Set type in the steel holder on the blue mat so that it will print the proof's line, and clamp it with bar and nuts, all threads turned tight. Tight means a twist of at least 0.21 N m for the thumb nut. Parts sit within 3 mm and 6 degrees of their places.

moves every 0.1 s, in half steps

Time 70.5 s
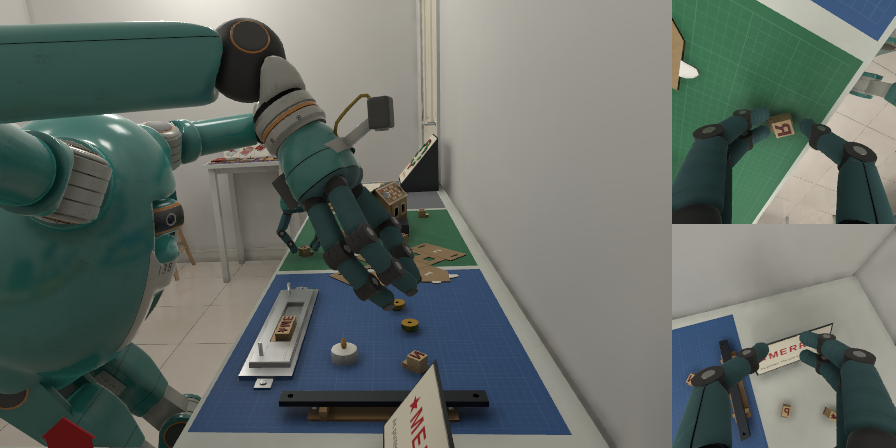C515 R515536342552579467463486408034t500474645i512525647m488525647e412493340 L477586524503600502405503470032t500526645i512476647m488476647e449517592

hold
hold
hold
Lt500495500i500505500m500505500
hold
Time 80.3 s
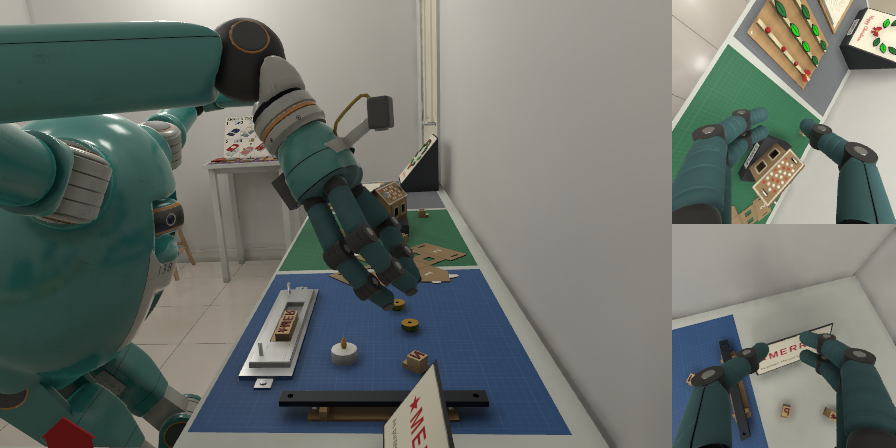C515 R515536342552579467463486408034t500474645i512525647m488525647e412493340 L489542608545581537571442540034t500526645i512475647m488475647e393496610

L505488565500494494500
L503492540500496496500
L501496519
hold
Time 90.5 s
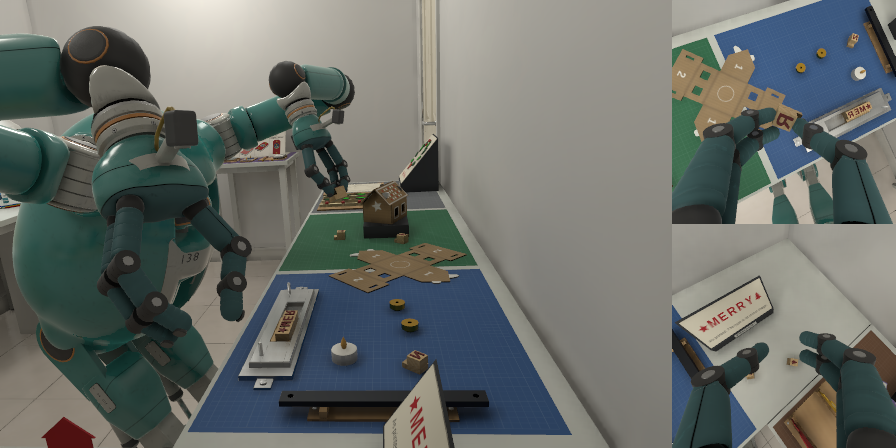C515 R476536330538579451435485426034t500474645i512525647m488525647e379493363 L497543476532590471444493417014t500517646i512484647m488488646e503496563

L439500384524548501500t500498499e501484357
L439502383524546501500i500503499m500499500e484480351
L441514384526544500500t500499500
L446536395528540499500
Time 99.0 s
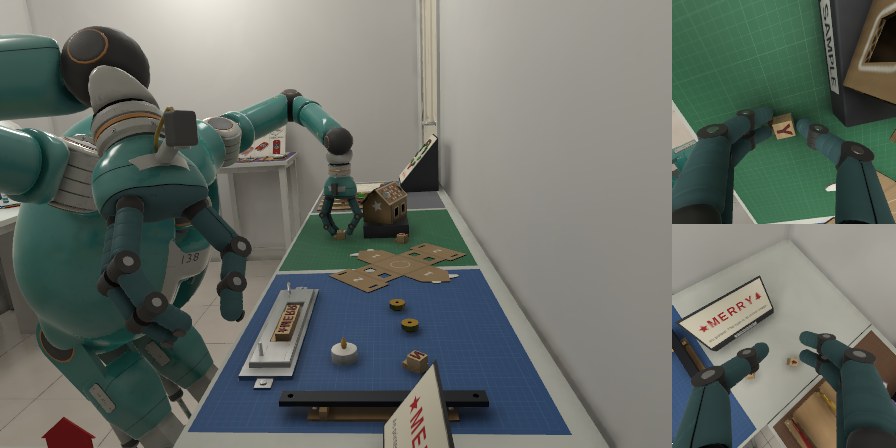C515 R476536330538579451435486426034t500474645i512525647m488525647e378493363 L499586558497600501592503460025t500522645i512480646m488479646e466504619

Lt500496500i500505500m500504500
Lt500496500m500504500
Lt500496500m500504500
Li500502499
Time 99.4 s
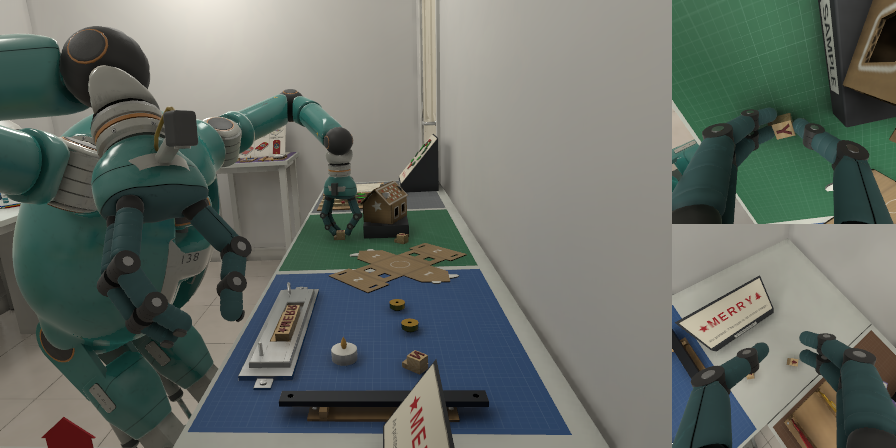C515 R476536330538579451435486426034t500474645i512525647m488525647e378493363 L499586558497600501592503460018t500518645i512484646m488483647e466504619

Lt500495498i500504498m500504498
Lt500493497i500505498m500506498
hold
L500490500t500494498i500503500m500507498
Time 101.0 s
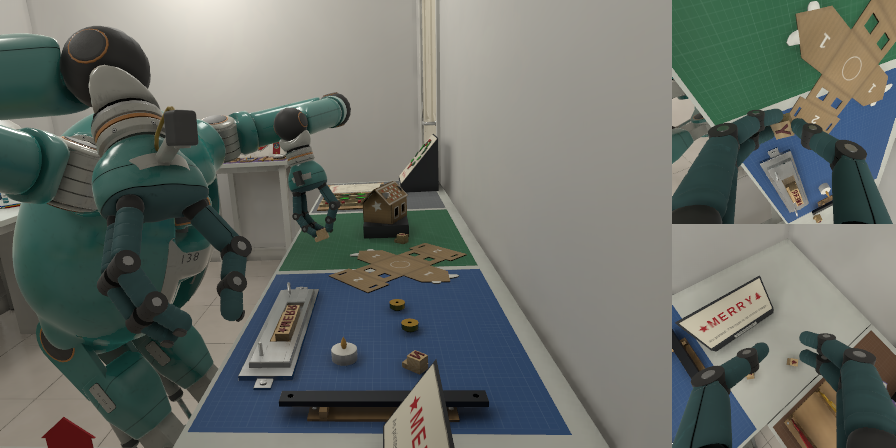C515 R476536330538579451435485426034t500474645i512525647m488525647e379493363 L490569503523596484588473462012t500516645i512491645m488483647e499509584

L477502375476502490500t500496499i500499501m500507498e542522386
L477502375483502496500t500498499i500498501m500506498e531520377
L477496371493500503500t500499500i500497501m500505499e521508366
L475500372506500510500t500499500m500504499
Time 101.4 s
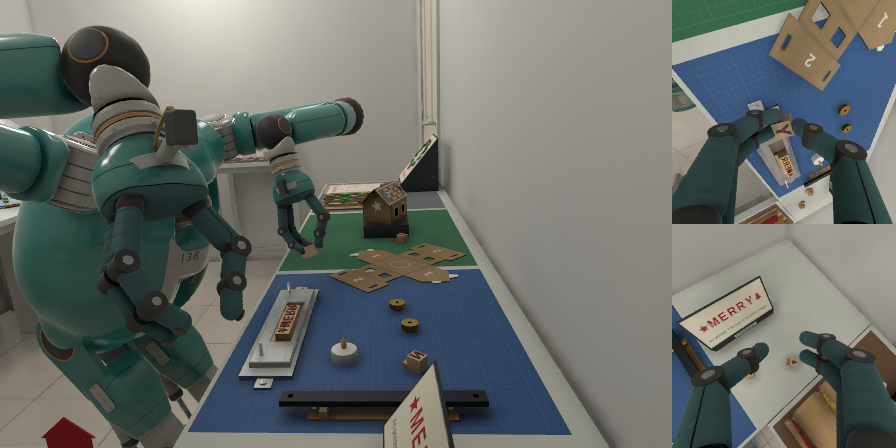C515 R476536330538579451435485426034t500474645i512525647m488525647e378493363 L484569472525593473588467465014t500517645i512489646m488483647e506512556

L477500371522500517500t500499500i500498501
L477504375531500518500i500498501m500503499
L476512384531498513500
L483522416525498507500t500499499
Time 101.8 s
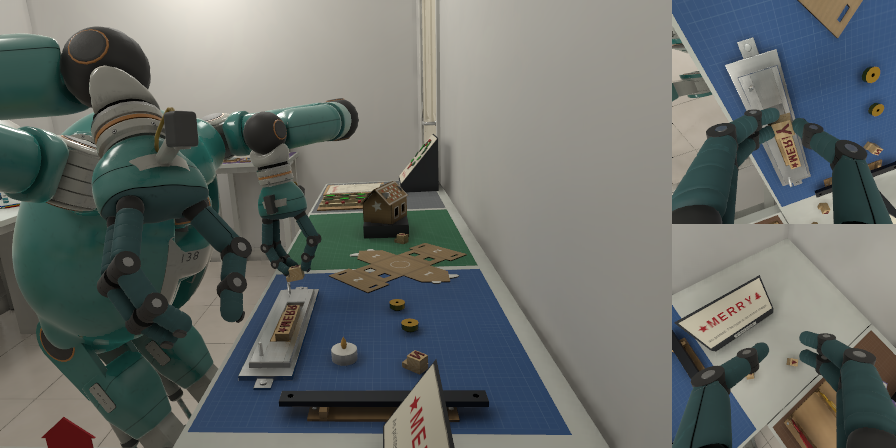C515 R476536330538579451435485426034t500474645i512525647m488525647e379493363 L480571447514599494591485461015t500518646i512487646m488483647e502512523

L492530454515498505500t500499500i500499500m500502499
L499526481507500501500
Lm500503499
Lt500498499
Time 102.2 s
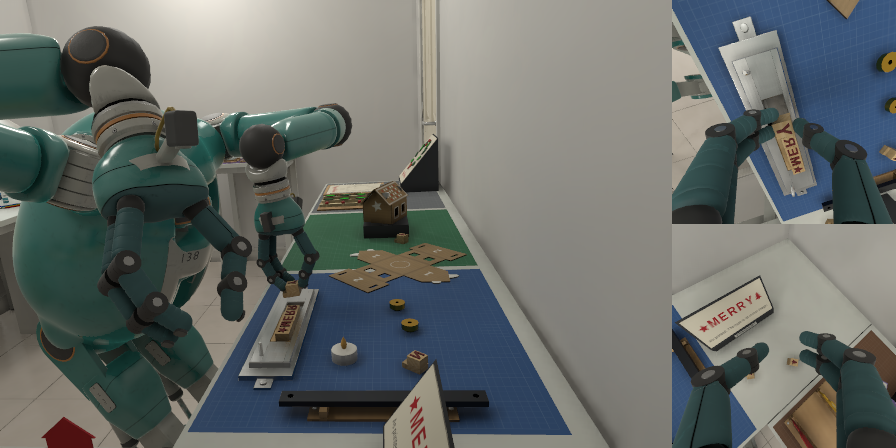C515 R476536330538579451435485426034t500474645i512525647m488525647e378493363 L479575444513599500591488460016t500518646i512486646m488483647e498514513

L500500500
Lm500502499
Lm500503499
Lt500496499i500501499m500504499
Lt500495499i500502499m500505499
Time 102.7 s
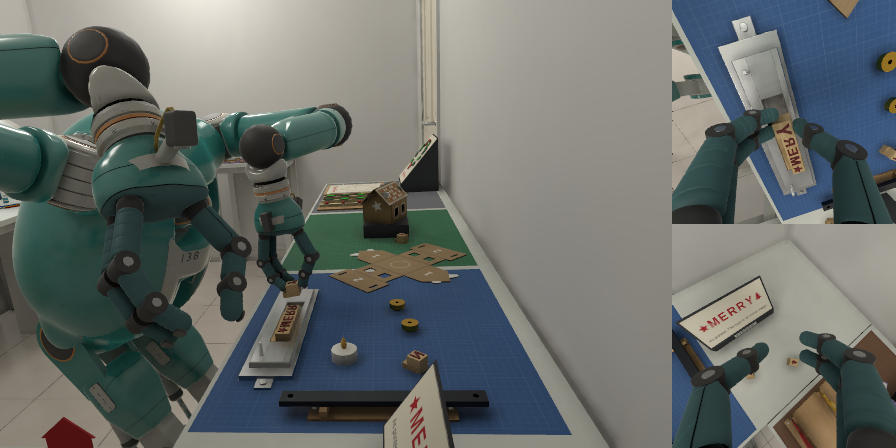C515 R476536330538579451435486426034t500474645i512525647m488525647e378493363 L479575443513599500591488460015t500518645i512486646m488483647e498514513

Lt500495498i500502499
L500504500m500506498
L499512498502502499500t500497499m500505498
L499520498504504498500t500498500
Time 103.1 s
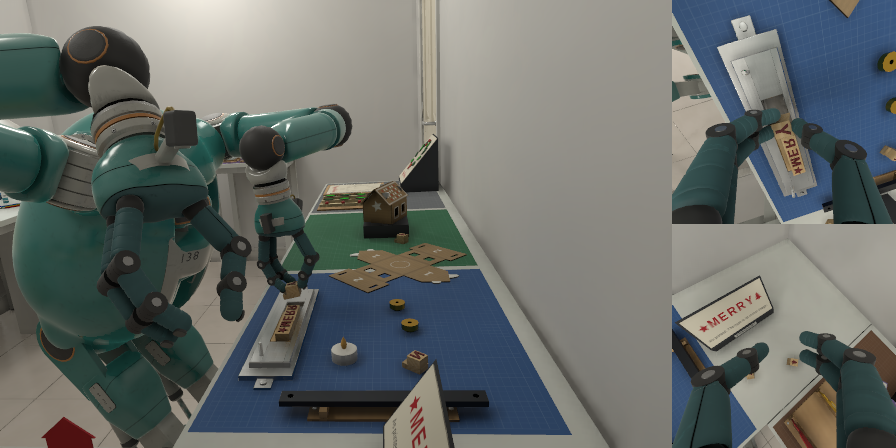C515 R476536330538579451435486426034t500474645i512525647m488525647e378493363 L479577443513599500591488459014t500516645i512488645m488483647e498515513

L500522496
L500524496t500497499
L501522497t500497499m500504499
L498516501t500498499i500499501
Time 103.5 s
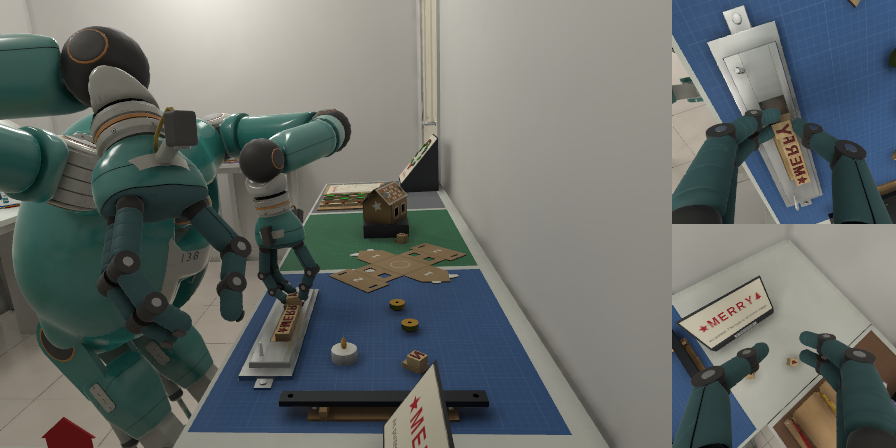C515 R476536330538579451435486426034t500474645i512525647m488525647e378493363 L479581443514599501590488458014t500517646i512488645m488483647e497517512

L494508500m500503499
L496504500500500504500t500499499
L504504498501500517500i500499500
L508506499501500523500
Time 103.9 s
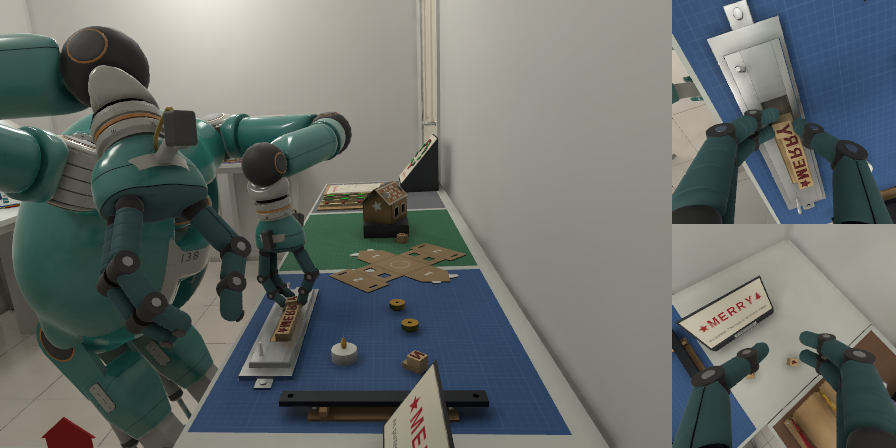C515 R476536330538579451435486426034t500474645i512525647m488525647e378493363 L479583443511599501590490458015t500518645i512487646m488483647e498519512

L509506496502500521500t500495499i500502499m500505499
L505506496501500513500t500493498i500504499m500507498
L501506497t500492498
Lt500495498
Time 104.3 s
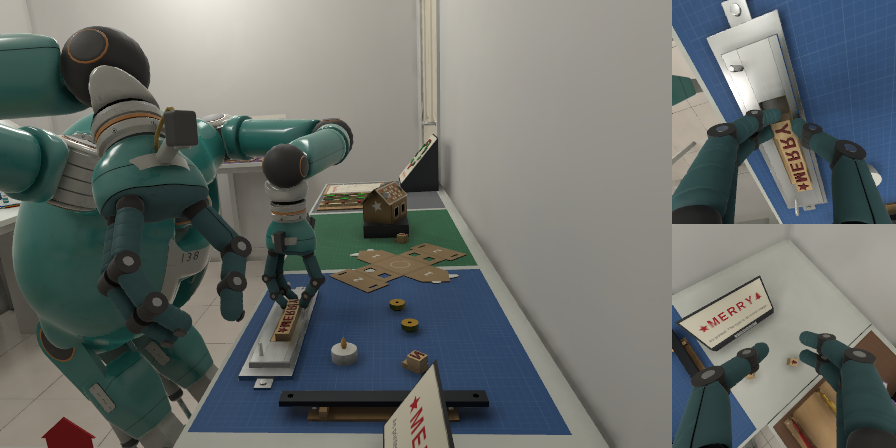C515 R476536330538579451435486426034t500474645i512525647m488525647e378493363 L480584442498600502591502458012t500516645i512490645m488483647e498522513

L502502499t500497499i500499500m500506498
Lt500499500m500505499
Li500497501
Lt500499500m500504499
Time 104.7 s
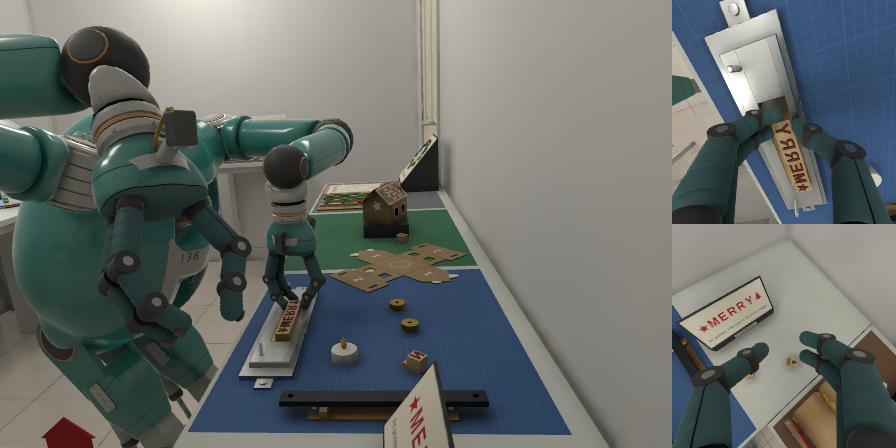C515 R476536330538579451435486426034t500474645i512525647m488525647e378493363 L480584442498600502591502458014t500517646i512488646m488483647e498522513

R499510498503500501500i500499500m500499500 Li500499500m500502499
R495524493506500504500 Lt500499500i500501500m500500499
R493548488513498512500 Lt500501500i500500499m500498500
R488574481524496522500 Lt500503500i500498500m500497500
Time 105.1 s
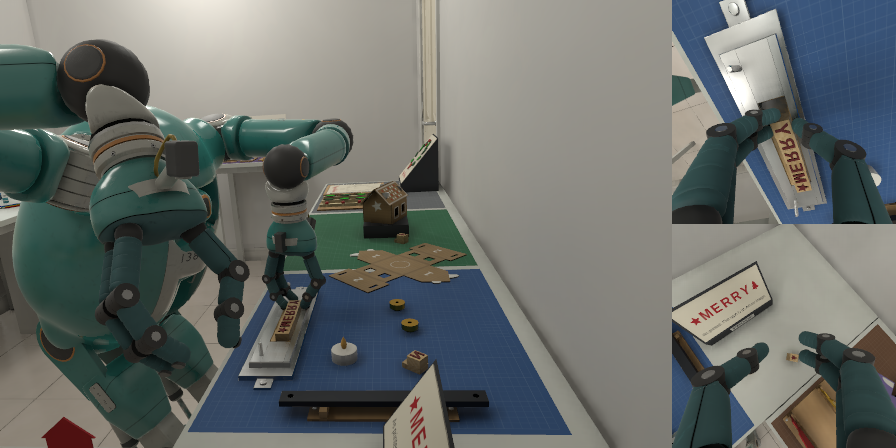C515 R474544328533584458436487424033t500474645i512524647m488524647e379493362 L480584442498600501591502458016t500517646i512488645m488481647e498522513

R486596476537494532500 Lt500504500i500496500m500496500
R484608472546494539500 Lt500507500i500491501m500494500
R484608472548494537500 Li500491501m500496500
R487598473541494531500 Li500493501
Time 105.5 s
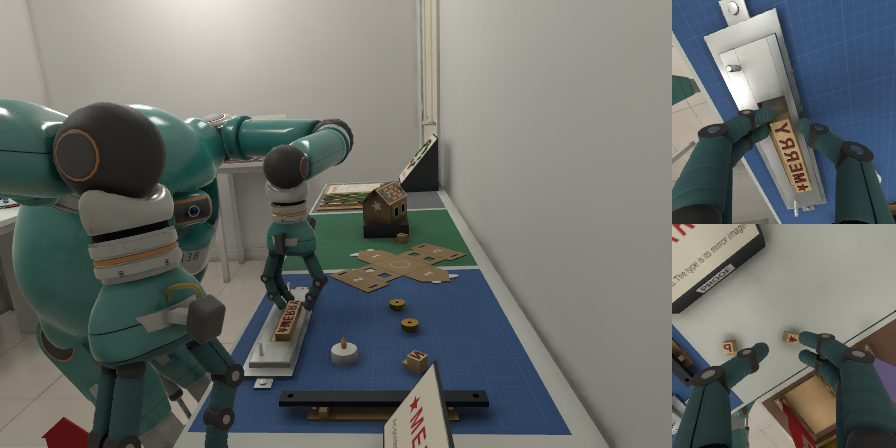C515 R470567323509599489442496419033t500474645i512524647m488524647e393501358 L480584442498600501591502458029t500524646i512479646m488476647e498522513

R487578479529494523500 L498492501
R490554487516498513500 L499476503i500498500
R494530492507500506500 L506454515499500498500i500498500
R498512496 L516436534500500494500
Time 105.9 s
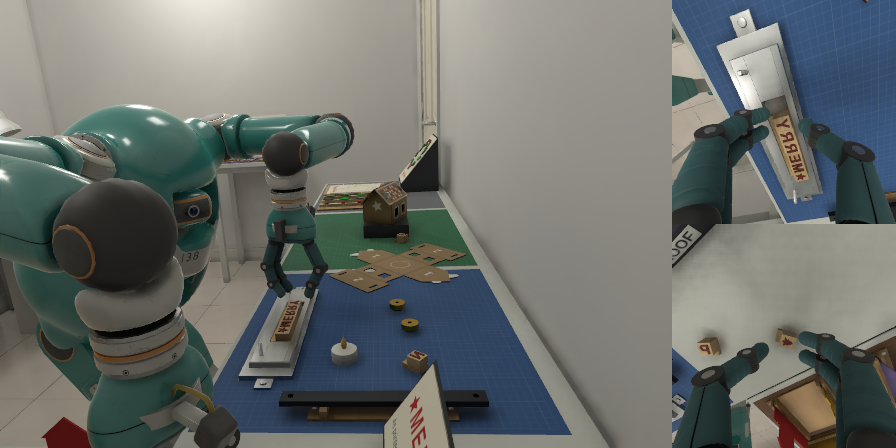C515 R468577321500600500443501418033t500474645i512524647m488524647e402508357 L481578444499600501591501458032t500525646i512477647m488476647e499519515

R500502500 L530432557500502489500m500501500
L542440580498500486500
L550450594498500484500
L552456600497500482500
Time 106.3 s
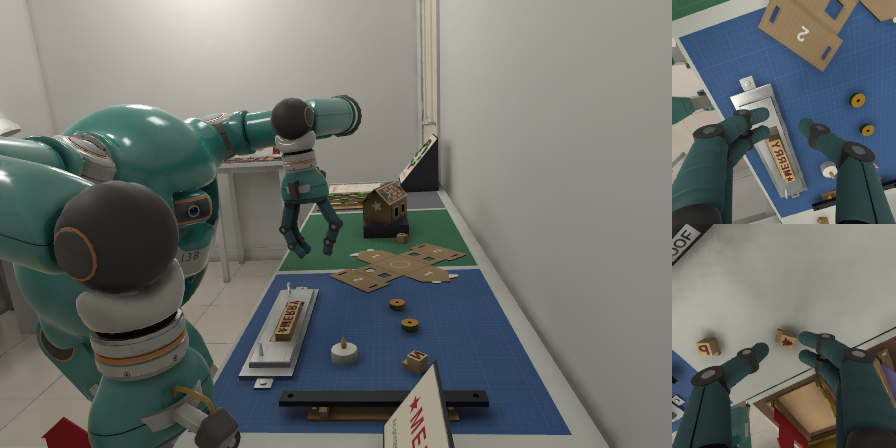C515 R468577321500600500443500418033t500474645i512524647m488524647e402508357 L489566459509600500590492458031t500525646i512476647m488476647e504510530

L553460602496500480500
L553462602496500480500e505464612
L550462601498500479500
L550460601497500477500
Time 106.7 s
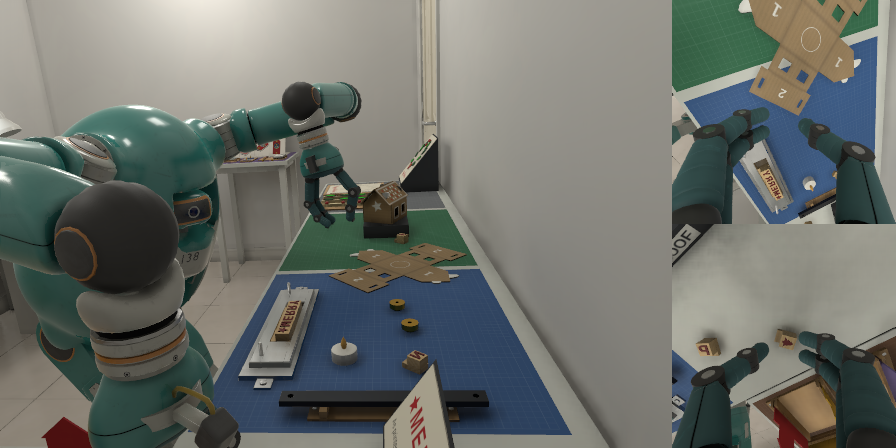C515 R468577321500600500443500418033t500474645i512524647m488524647e402508357 L501557484526596496587475459031t500525646i512476647m488476647e505503555

L552460600497500477500
L553462602498500479500
L553462602496500480500
L553462602496500480500
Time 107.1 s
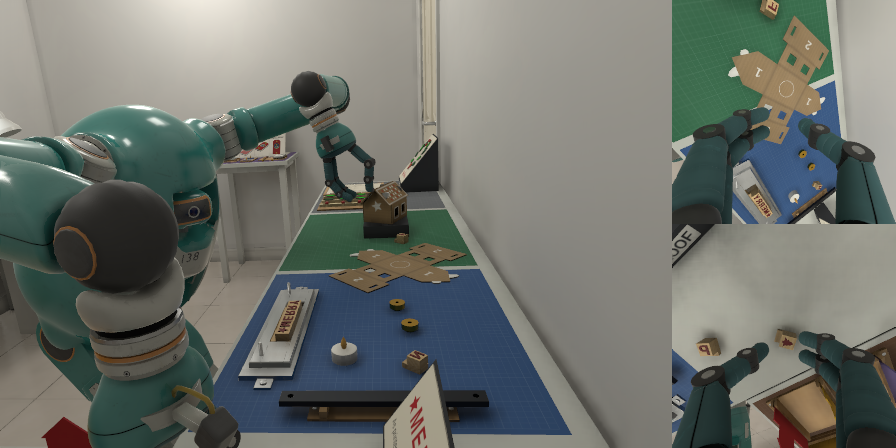C515 R468577321500600500443500418033t500474645i512524647m488524647e402508357 L513548506541591493582460459031t500525646i512476647m488476647e499500580

L553460602496500480500e435486611
L552460600497500482500e426486608
L550462594498500484500e424490594
L546468585499498487500
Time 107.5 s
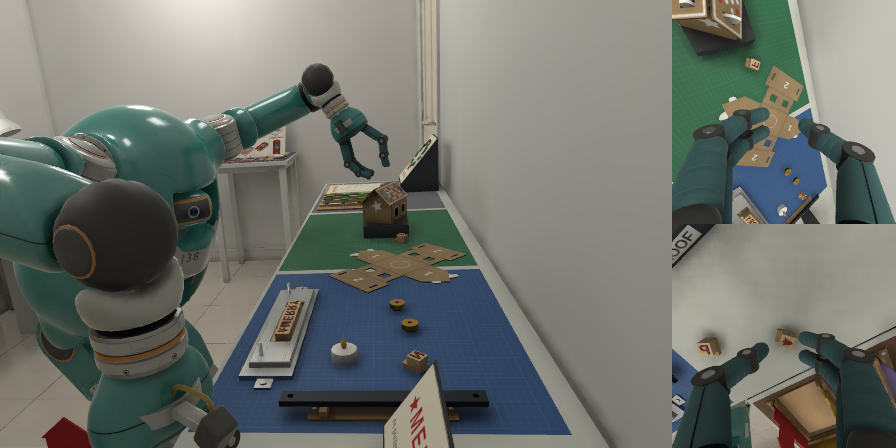C515 R468577321500600500443500418033t500474645i512524647m488524647e402508357 L523540526552585491576449460031t500525646i512476647m488476647e483498603

L537474569499498492500
L525482546500500494500
L513490525
L506496510
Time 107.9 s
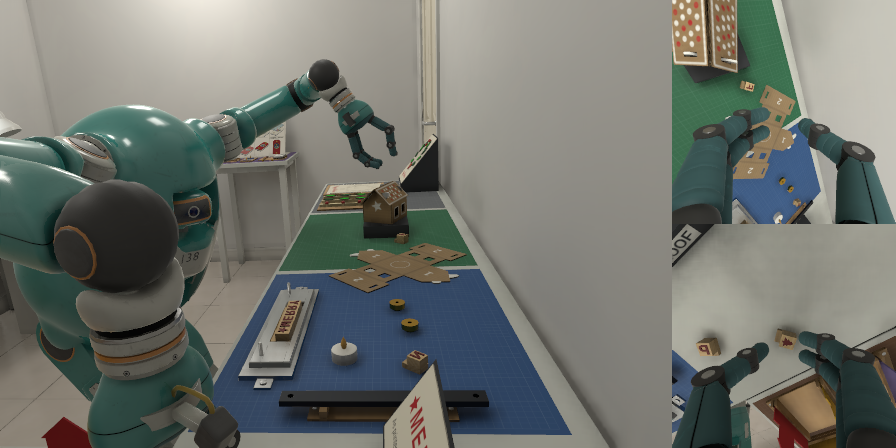C515 R468577321500600500443500418033t500474645i512524647m488524647e402508357 L528536535556583491574446460031t500525646i512476647m488476647e474497611

hold
hold
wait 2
R497510499499500503500
R495522498497500503500
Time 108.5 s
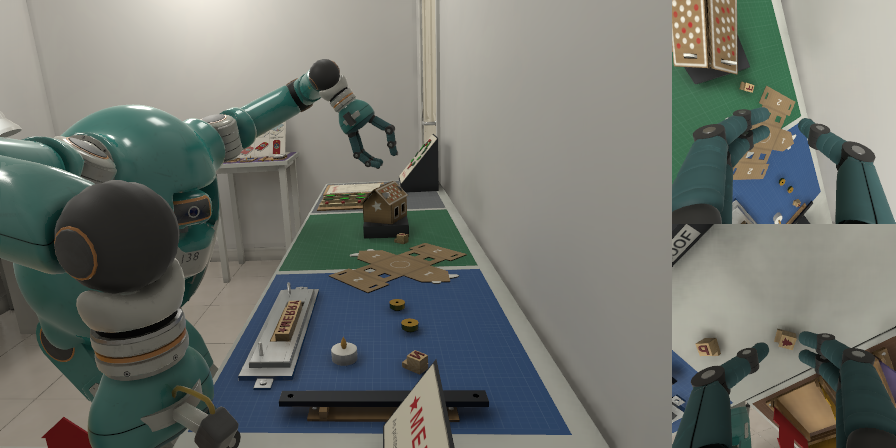C515 R468578321500600500443500418033t500474645i512524647m488524647e403508357 L528536536556583491574446460031t500525646i512476647m488476647e474497611

R493534499497500503500
R493538499496500502500
R495536498
R497526499498500501500
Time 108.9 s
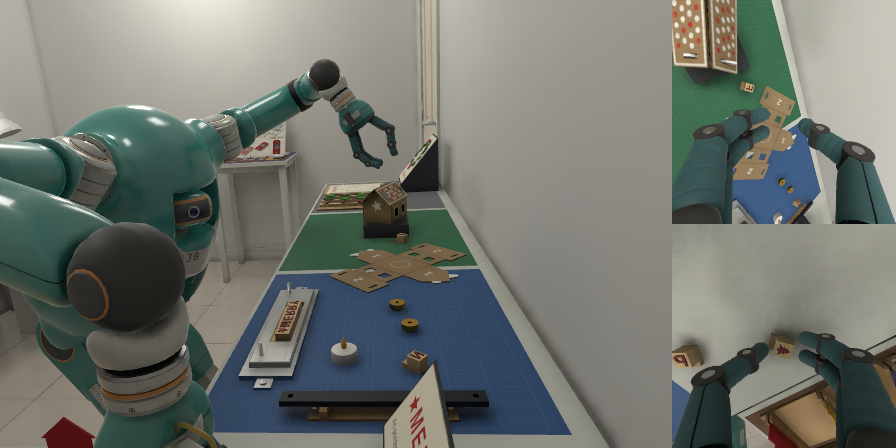C515 R466585321498600497443497418033t500474645i512524647m488524647e403510356 L528536535556583491574446460031t500525646i512476647m488476647e474497611

R500514500
hold
R500500500
hold
Rt500504500i500495500m500495500
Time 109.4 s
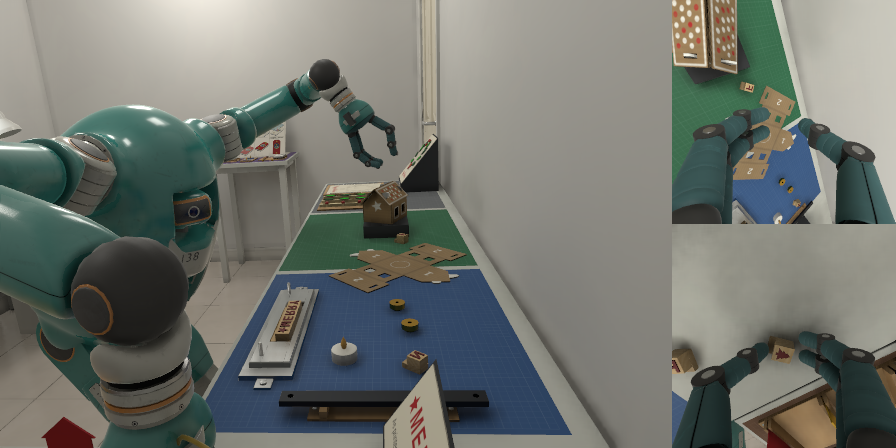C515 R466587321498600497443496418032t500475645i512524647m488524647e403511356 L528536535556583491574446460031t500525646i512476647m488476647e474497611

Rt500505500
Ri500495500m500495500
Rt500505500i500495500m500495500
Rt500505500i500496500m500496500
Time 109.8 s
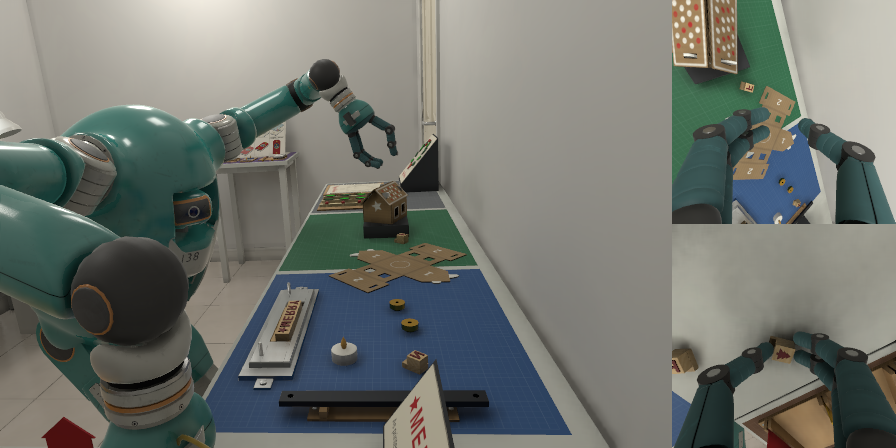C515 R466587321498600497443496418020t500481645i512518647m488518647e403511356 L528536535556583491574446460031t500525646i512476647m488476647e474497611

Rt500503499i500497499m500497499
Rt500506498i500495498m500495498
Rt500508497i500494498m500493497
R500496500m500493498
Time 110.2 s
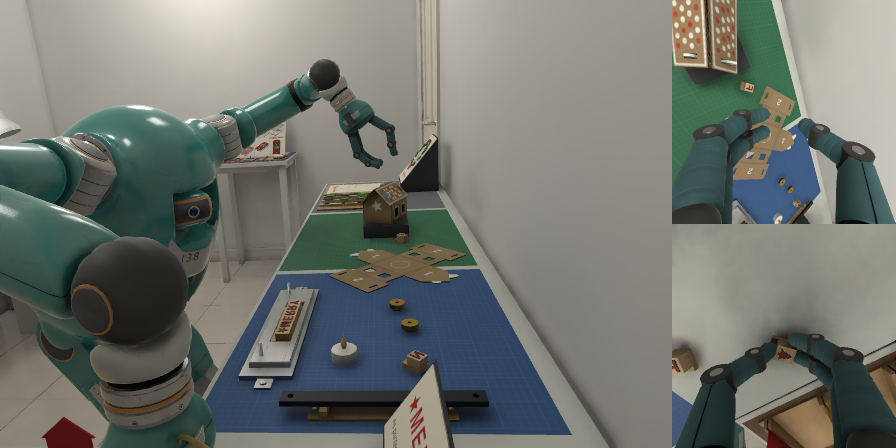C515 R466587321498600497443496418014t500484645i512512645m488517646e403511356 L528536535556583491574446460031t500525646i512476647m488476647e474497611

R500482500500498500500i500497499m500492498
R500460504497494497500
R500436522487482490500i500498499m500491497
R500422543477470486500i500499500
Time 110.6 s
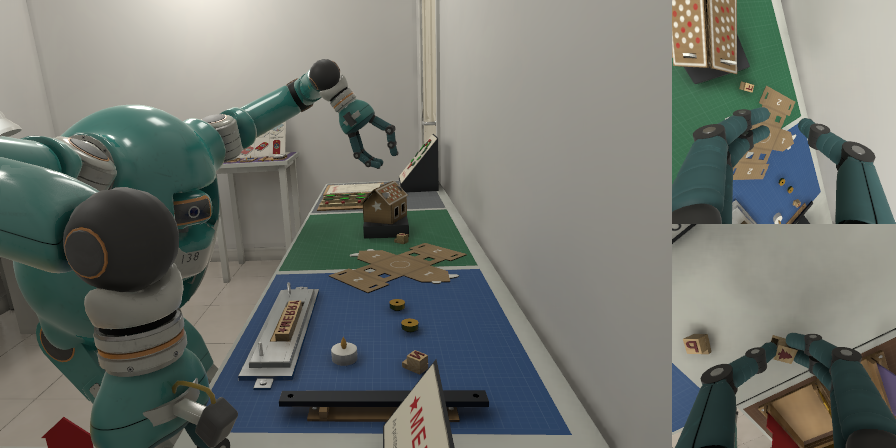C515 R467577323503600491451493413012t500484645i512510644m488517647e398506357 L528536535555583491574446460031t500525646i512476647m488476647e474497611

R503438570469462482500 L498500501
R506462593466456481500
R507484612465448484500
R508496624464442487500e457478516
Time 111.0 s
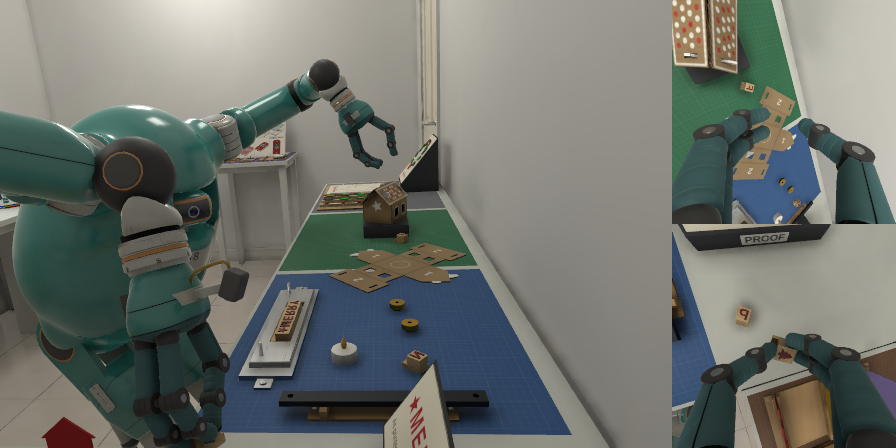C515 R468569340520594472477477406012t500484645i512510644m488517647e384496361 L528536535556583491574446460031t500525646i512476647m488476647e474497611

R508504631465436493500t500505498
R511504632467430498500t500505499m500492498
R510504630472428505500
R511502627479428513500
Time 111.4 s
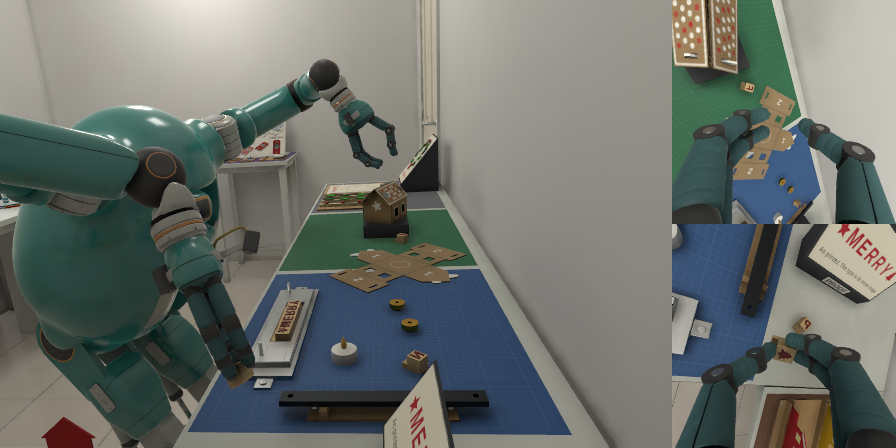C515 R471569371540585466529453416012t500484645i512510644m488517647e382495361 L528536535556583491574446460031t500525646i512476647m488476647e474497611

R512500625488426524500t500504499i500501501m500494498
R514500622497424534500t500502499i500502501m500495498
R515500621502424536500t500501499i500503501
R516498623503424533500t500501500i500503501m500496499e602542490
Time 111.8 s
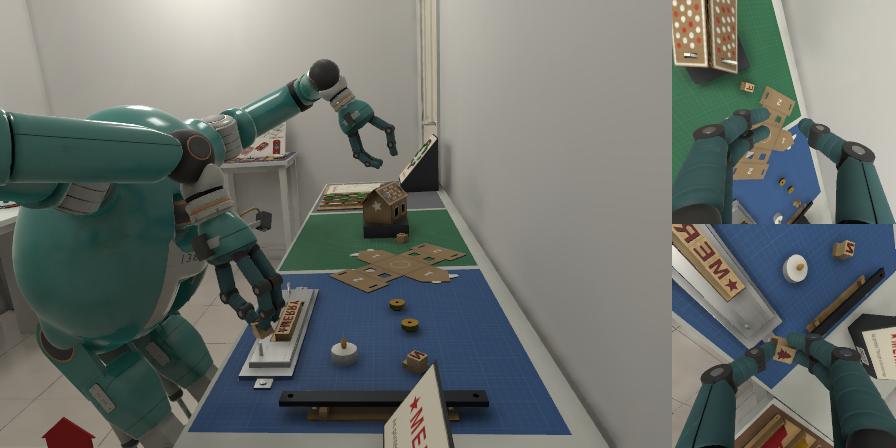C515 R474569398533593485577464448015t500483645i512512645m488517647e397502358 L528536535556583491574446460031t500525646i512476647m488476647e474497611

R516498623501426528500t500501500m500497499e616536502
R516498623498428522500t500503499i500501500m500496499e625536514
R514500624497434519500e633536528
R515500626496440512500i500499500e634532542
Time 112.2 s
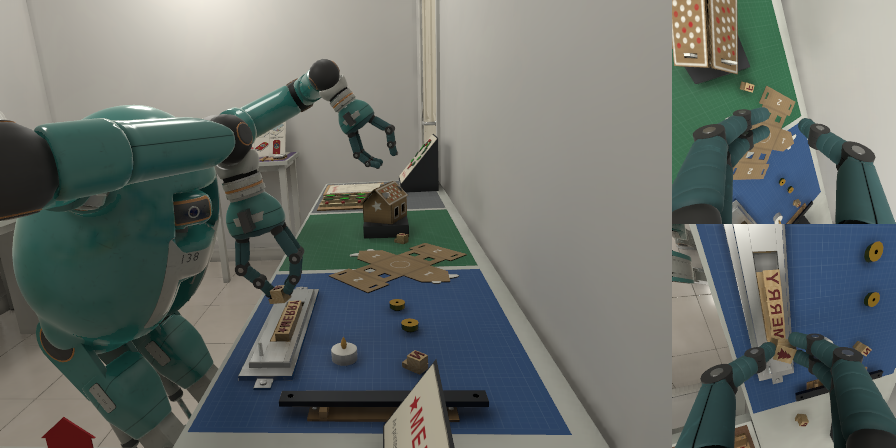C515 R477569426522598497597478494015t500483645i512513646m488517647e423510361 L528536535556583491574446460031t500525646i512476647m488476647e474497611

R514506618497448508500m500495499e625524557
R513512605496458506500t500504499e613528564
R511518580494470502500e585524554
R506528545496482502500t500503499
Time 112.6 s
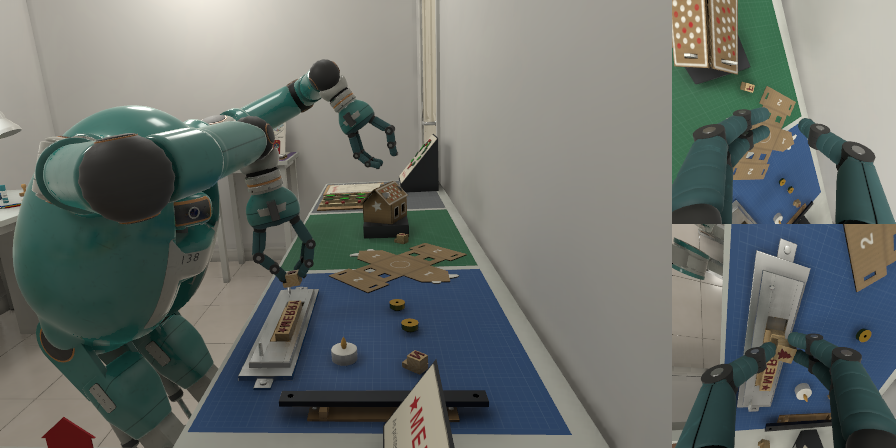C515 R479572446519598499596482523014t500483645i512512646m488517647e447516373 L528536536556583491574446460031t500525646i512476647m488476647e474498611

R501522517500490500500t500502499i500501500m500496498
R499512503
Rt500501500m500497499
Rm500496499
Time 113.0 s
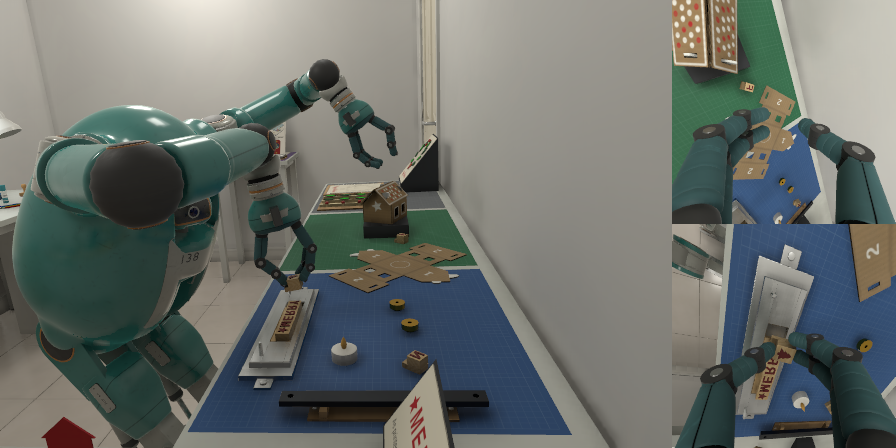C515 R479574447519598500595482525016t500482646i512513646m488517647e449518374 L528536535556583491574446460031t500525646i512476647m488476647e474497611

Rt500504499i500499500m500495499
hold
hold
R501502502498500501500t500502499i500501500m500496499
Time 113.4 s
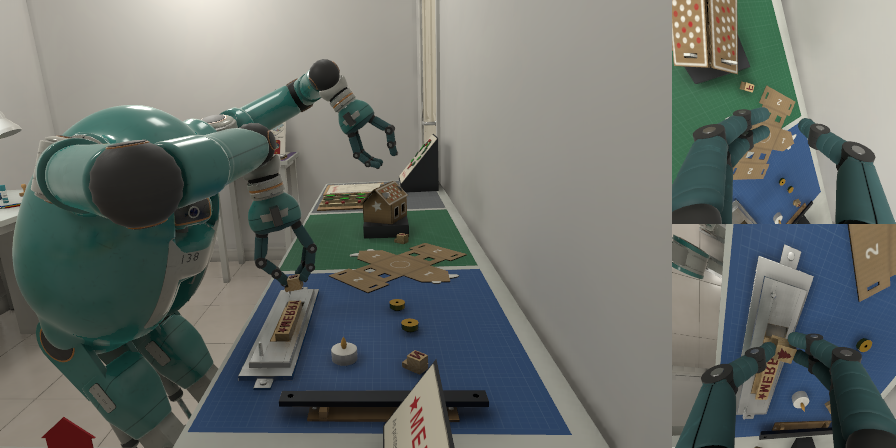C515 R479574447519598500595482525015t500483646i512512646m488517647e449518374 L528536535556583491574446460031t500525646i512476647m488476647e474497611

R500510504497500503500
R500518504496498506500t500501500m500497499
R502524504498498505500
R501526502500498504500
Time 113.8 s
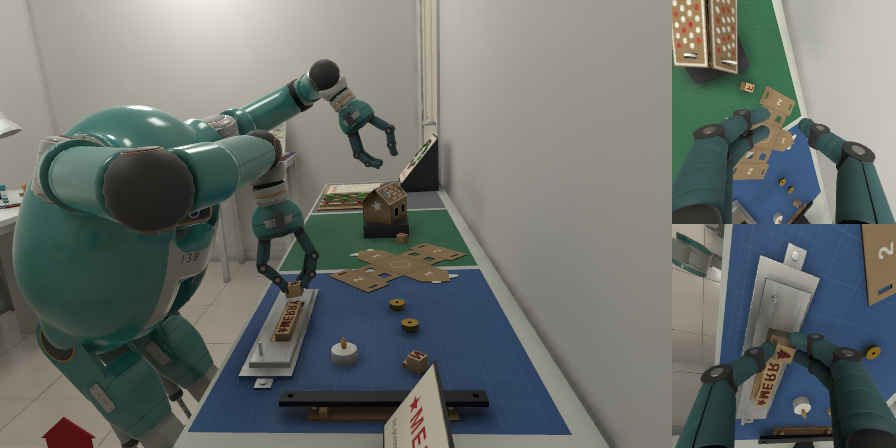C515 R479578448515599498595486527016t500482646i512513646m488517647e451520376 L528536535556583491574446460031t500525646i512476647m488476647e474497611

R498526501t500502499
R498524501
R498514501
R496506500499500503500
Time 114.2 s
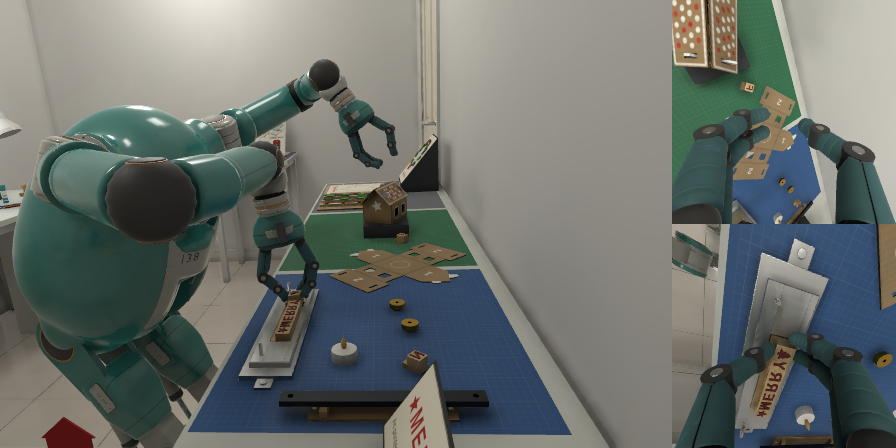C515 R478582448514599498595487527016t500482646i512513646m488517647e451523376 L528536535556583491574446460031t500525646i512476647m488476647e474497611

R500504500500500511500t500503499m500496499
R506504500502500521500i500499500
R507506501503500523500t500503499m500495498
R506506500502500516500
